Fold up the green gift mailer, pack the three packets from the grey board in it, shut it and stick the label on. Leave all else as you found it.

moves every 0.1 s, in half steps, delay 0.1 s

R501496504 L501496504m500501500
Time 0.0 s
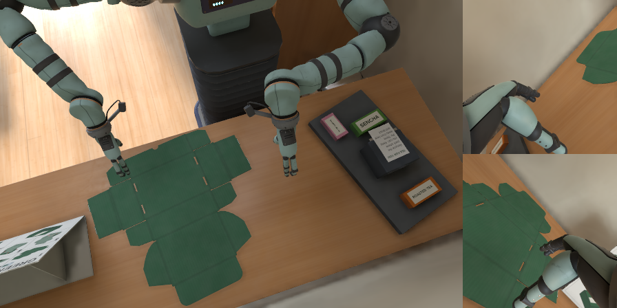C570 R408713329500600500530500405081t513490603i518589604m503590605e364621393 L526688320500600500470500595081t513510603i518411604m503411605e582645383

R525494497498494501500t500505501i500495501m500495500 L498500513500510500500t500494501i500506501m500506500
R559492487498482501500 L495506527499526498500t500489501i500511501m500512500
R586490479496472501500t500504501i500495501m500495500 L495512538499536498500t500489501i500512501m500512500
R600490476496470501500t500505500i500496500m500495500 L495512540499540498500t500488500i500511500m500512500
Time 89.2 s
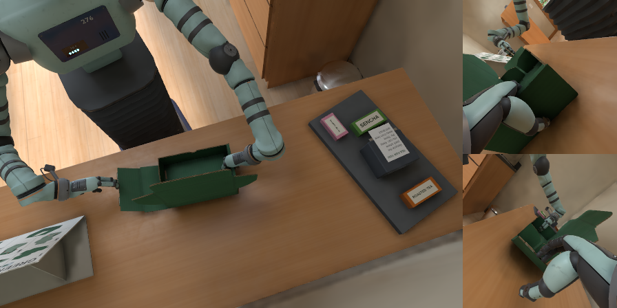C570 R393726308531595506593469519054t512505605i518571605m503573605e304711342 L490740329488599497597512521005t509471603i515454605m503453604e487679394

R537482508501500497500i500506500
R558468513i500506500
R569466515i500506500e554500472
R576466515i500500501e562500473
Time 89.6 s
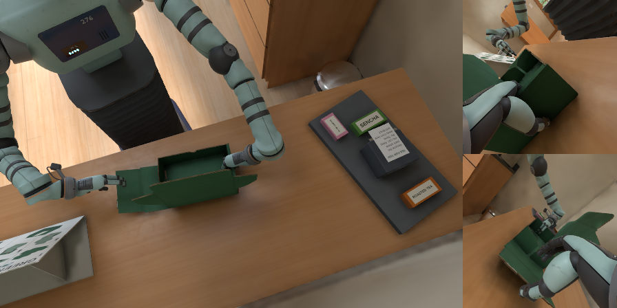C570 R401722310532595507593467519057t512505605i518576605m503574605e308712340 L490740329488599497597512521005t509471604i515454605m503453604e487679394

R576470517i500497500m500499500e563498475
R576476517499500503500i500496500e567494473
R578482516498500507500e571490472
R576486517497500510500e573486473
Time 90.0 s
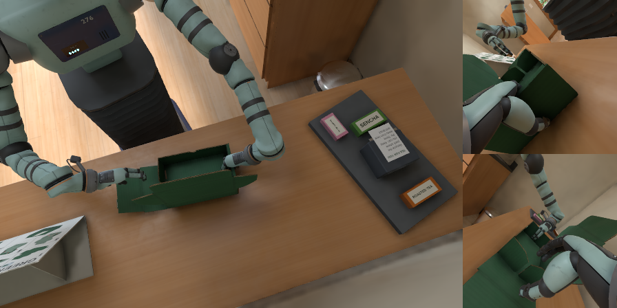C570 R418717313530595507593469519055t512505605i518574605m503573605e322711334 L490740329488599497597512521005t509470604i515454605m503453604e487679394

R572488516496500512500e572482476
R568492516497502514500
R561498514495502517500
R544514509495500517500
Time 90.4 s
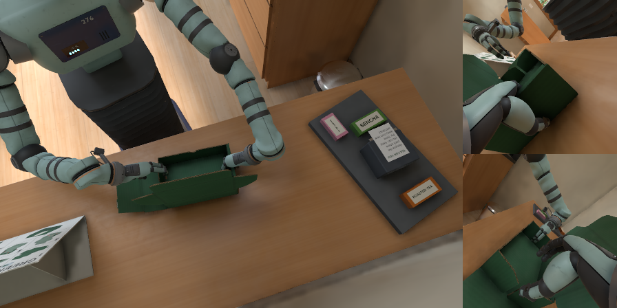C570 R434716317520598504596480519055t512505605i518573605m503573605e338707329 L490740329488599497597512521005t509470604i515454605m503453604e487679394

R525528506495500517500
R510532503497500516500 Lt502485495i501513494
R503532503498500513500
R501530502499500509500
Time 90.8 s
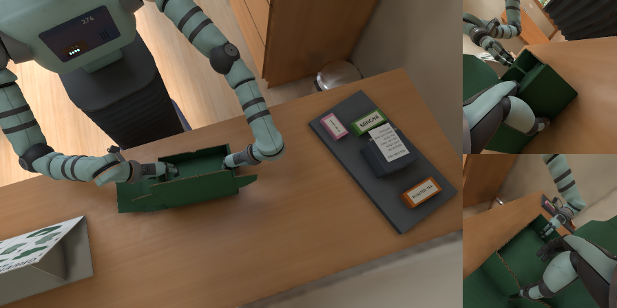C570 R438722318507600502598493520055t512505605i518573605m503573605e346704327 L490740329488599497597512521005t509470603i516454605m503453604e487679394

R496526501498500505500
R496514499
hold
R498498501
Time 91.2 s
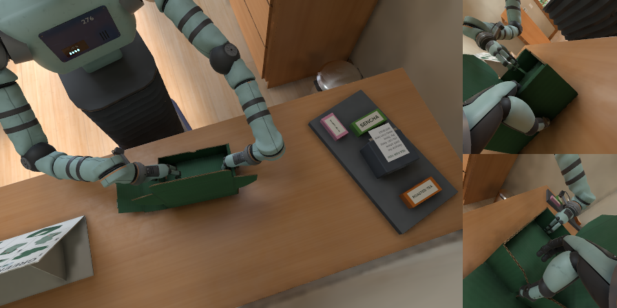C570 R438727318503600501598497520055t512505605i518573605m503573605e347705328 L490740329488599497597512521005t509470604i516454605m503453604e487679394

hold
Rt500502500i500497500m500497500
Rt500504500i500495500m500495500
Ri500495500m500495500
R501496502t500504500i500495500m500495500
R503498503t500504500i500495500m500495500
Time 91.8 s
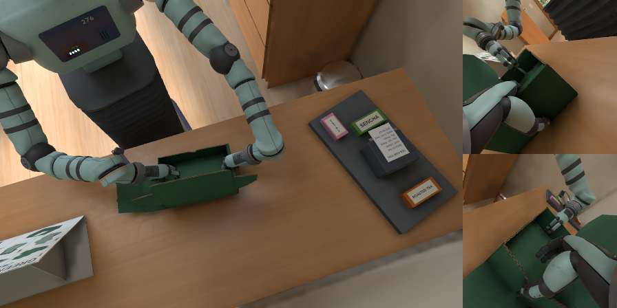C570 R438727318503600501598496520048t513508605i518569605m503569605e347705328 L490740329488599497597512521005t509470604i516454605m503453604e487679394

R501504502501500497500t500499500i500495500m500495500
R496512501501500496500i500495500m500495500
R494518500501500496500i500495500m500495500
R491522499501500496500t500499500i500495500m500495500
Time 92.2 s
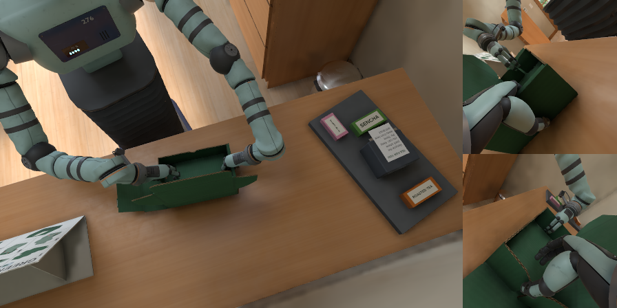C570 R438729318505600501598495520042t513509605i518563605m504563605e346706329 L490740329488599497597512521005t509470604i516454605m503453604e487679394

R491522499500500494500i500495500m500495500e492518518
R492522501502500493500i500495500m500495500e492518520
R492520501502500493500i500495500m500495500
R491516499501500496500i500495500m500495500
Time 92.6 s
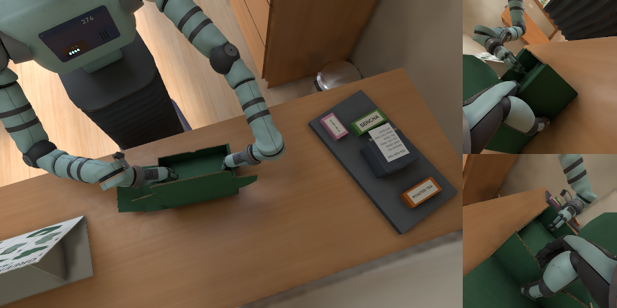C570 R437734318509600502598490520037t512508605i518557605m504557605e344709333 L490740329488599497597512521005t509470604i516454605m503453604e487679394

R491512499501500496500i500495500m500495500
R491508499501500496500i500495500m500495500
R492502501i500495500m500495500
R492498501i500495500m500495500
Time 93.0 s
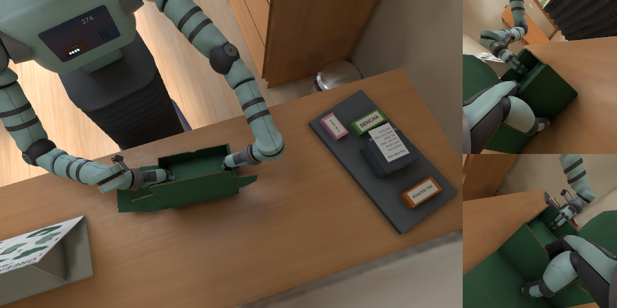C570 R436737317513599503597487520030t513509605i518552605m504551605e341711335 L490740329488599497597512521005t509470604i516454605m503453604e487679394

R493498498i500495500m500495500
R494498496499500503500i500495500m500495500
R495496498499500504500i500494500m500495500
R497494499498500507500t500511499i499495498m500498499
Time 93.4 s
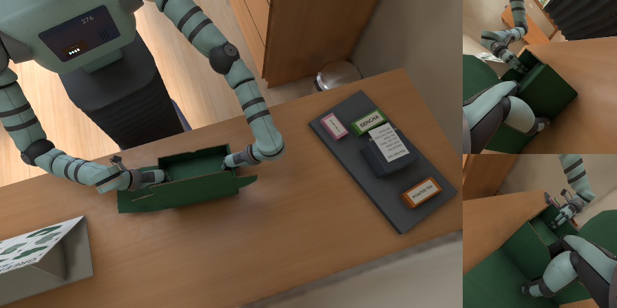C570 R434738317512599502597487520024t513509605i518546606m504545605e340711334 L490740329488599497597512521005t509470604i516454605m503453604e487679394

R500494500498500507500t501523496i499489495m500495497
R501496502498500507500t503533491i498484491m500492495
R501496502500500506500t503529490i498484492m501491495
R498498501499500504500t502521492i498485492m501492497
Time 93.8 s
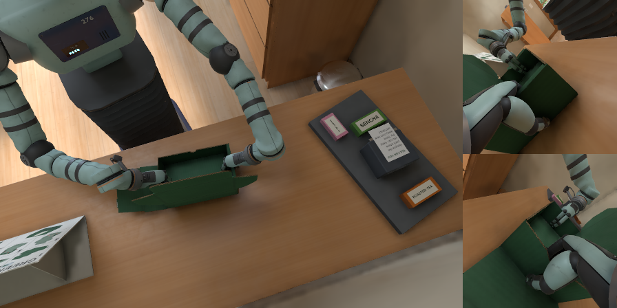C570 R434737316507600501598493520000t513526602i517538603m503540603e342710333 L490740329488599497597512521005t509470604i516454605m503453604e487679394

R498502501499500504500i497482491m501494499
R499502503499500504500t501520492i497482490
R499502503t502522491i497480488m501494498
Rt502524490m501496499
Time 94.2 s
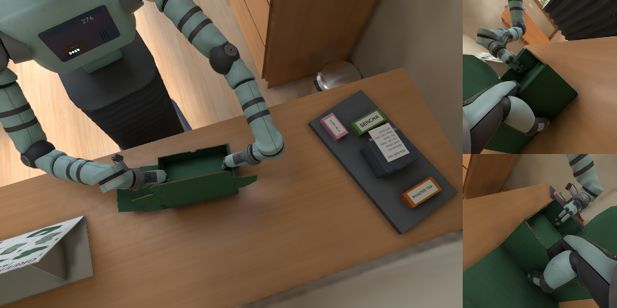C570 R434737316504600501598496520000t514528603i518538604m504533602e343709332 L490740329488599497597512521005t509470604i516454605m503453604e487679394

hold
hold
R497502503491500493500t501522491i497483490m500499499
R498504505482500485500t501520493i497485492
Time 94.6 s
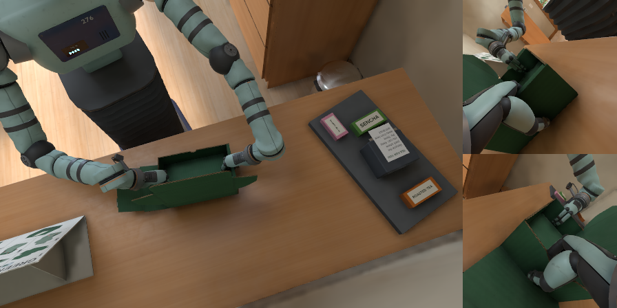C570 R434737316504600500598496520000t514528603i517538604m504532602e343709332 L490740329488599497597512521005t509470604i516454605m503453604e487679394

R496506506475498484500t501518494m500500499
R496508508471498485500t501517494i497486492
R496514508471498489500i497487493m500499499
R498518507474498493500t500517494
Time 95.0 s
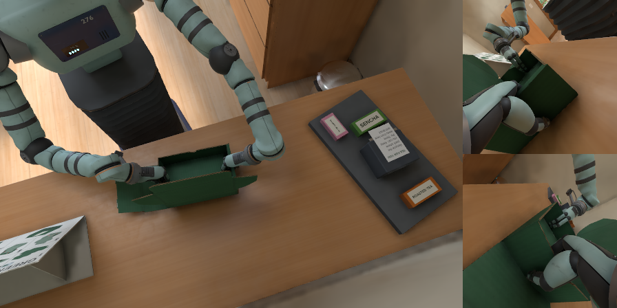C570 R434738317516597481597489522000t514527603i518538604m504534603e338713336 L490740329488599497597512521005t509470604i516454605m503453604e487679394

R498520505482498496500t500516495i497486493
R498522505489500498500t501516495i497488494
R499522504493500498500e499514520
R498522505
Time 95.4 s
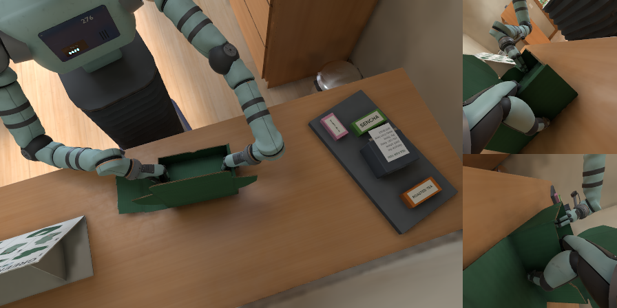C570 R434740317519593469597488523000t513527603i518538604m505534603e336716340 L490740329488599497597512521005t509470604i516454605m503453604e486679394

R497526503
R497530503
hold
R497526503503500501500
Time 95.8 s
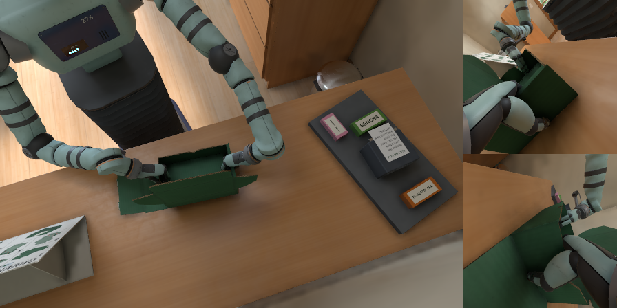C570 R434740317519593468596488524000t512527603i518538604m505534603e336717342 L490739330488599497597512521005t508470604i516454605m503453604e486679394

R498518501511500502500
R497510499521498505500
R497504499527498505500
R497502499532500505500
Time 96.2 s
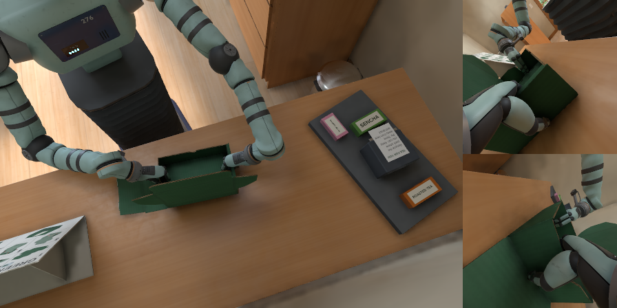C570 R434740316516596478597489523000t513528603i519538604m505534603e337716339 L490740329488599497597512521005t509470604i516454605m503453604e486679394

R499500498534500505500
R500498500534500505500t501514495 Lt502486495m500505498
R498498501522500503500
hold
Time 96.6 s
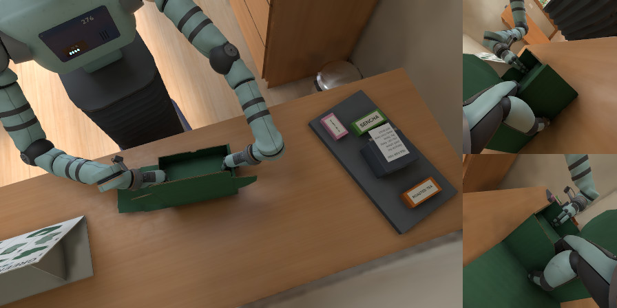C570 R434740317512599501597488519000t513529603i519539605m505533602e340712335 L490740329488599497597512521005t509470604i516454605m503453604e487679394

hold
R499494503t500510497i497489495m499500500
R499488503t500504499i499496498m500499500
R498482501t500499500i500501500m500501500
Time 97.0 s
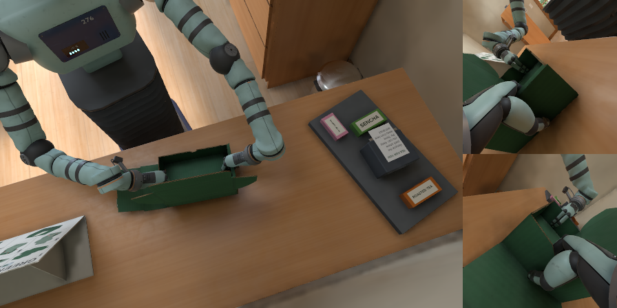C570 R434739317512599502597488519000t513528603i519539605m504533602e340712334 L490740329488599497597512521005t509470603i516454605m503453604e487679394

R498474501t500499500
R498448501t500499500i500502501m501503500
R496422501501500497500t500498500i500503501m501503501e504478475
R489406500t499495500i501509501m502511502e498474471
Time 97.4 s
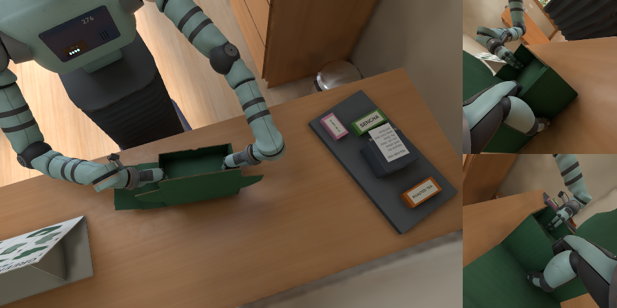C570 R434731317512599502597487519000t514526604i519541605m505534602e340709332 L490740329488599497597512521005t509471604i516454605m503453604e487679394

R476404498501500496500t499488500i500522499m502517502
R447418496502500495500t499482500i499528497m501525503
R421438493502500495500t499480500i498528495m499524502
R405458490502500495500t500484500i500517498m499517501
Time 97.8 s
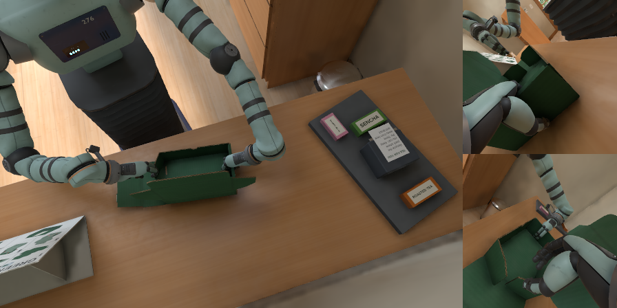C570 R426713316515599503597484519034t513511604i519562605m507555605e335703325 L490740329488599497597513521005t508471604i516455604m503453604e487679394

R398472488502500493500t500493500i499507501m498513500e412496511
R397490487503500490500t500500501i500500502m498509500e408508529
R396506485503500490500t500503500e408512540
R403512485503500490500t500505500e417510545
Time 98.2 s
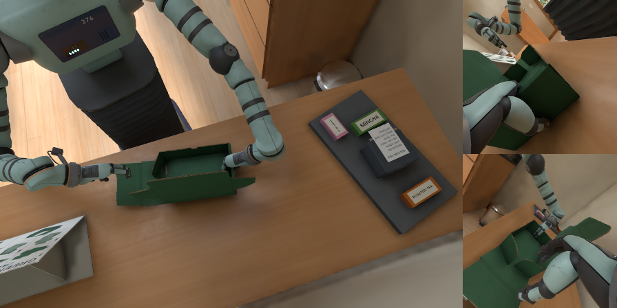C570 R405708312522598504596478518058t513501605i518574605m504571606e315702327 L490740329488599497597512521005t508471604i516455604m503453604e487679394

R416512486503500490500e433506544
R449508493
R482504498
hold
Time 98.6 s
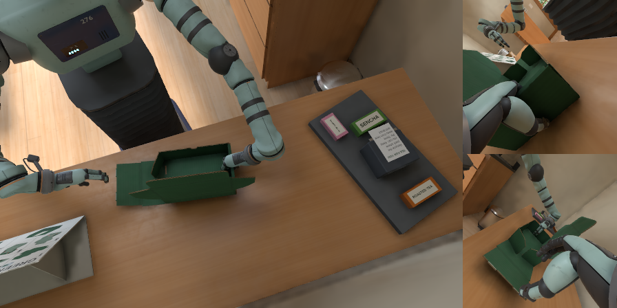C570 R390710310527596505594472518055t513505604i518573605m504573606e301704335 L490740329488599497597512521005t508471604i516455604m503453604e486679394

hold
hold
hold
R520506508505522502500
R538514512510546505500e523528517
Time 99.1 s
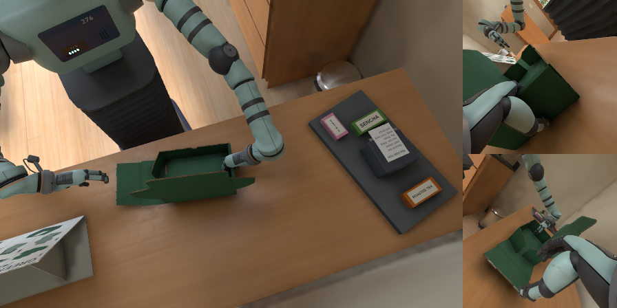C570 R390710310527596505595473518055t513506604i518573605m504573606e300704335 L490740329488599497597512521005t508471604i516455604m503453604e486679394

R546516515512554504500e533536520
R546516515512556504500e539534520 Lt504486496i501512495
R546516515510556505500e547534519
R546514515510556505500e559536521
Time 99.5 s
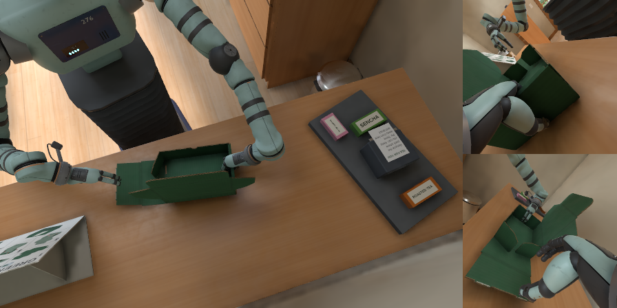C570 R400715312525597504595477479055t513506604i518573605m504573606e307710339 L490740329488599497597512521005t508471604i516455604m503453604e487679394

R548516514512556504500e570536523 Lt504485495i500510495
R548516514512556504500e578534527
R545518513510554505500e582530532
R543522512510554505500 Li498509496
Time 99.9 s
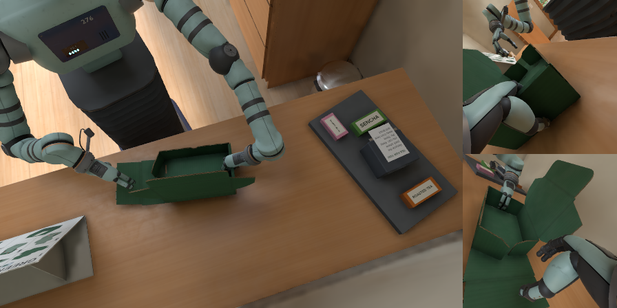C570 R410719315522597503578484440055t513506604i518573605m504573606e321718344 L490740329488599497597512521005t509471604i519455604m503453604e487679394

R542534510512556504500
R546546509511554502500e561508522
R557542511507540502500e548490485
R567530509504524501500e547478466
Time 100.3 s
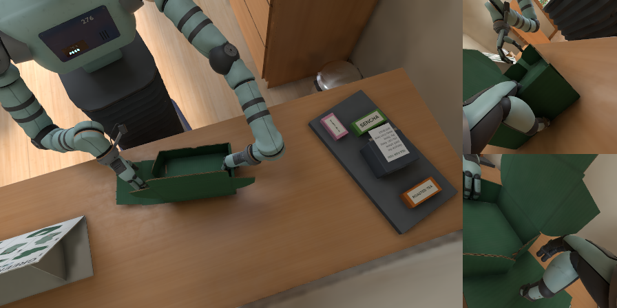C570 R420726317521598503547493412055t513506604i518573605m504573606e337722352 L490740329488599497597512521005t509470604i518454605m503453604e487679394

R567516508e546470458
R560504506e539468454
R534500505500500500500e524478468
R510492503i499500500e508490486
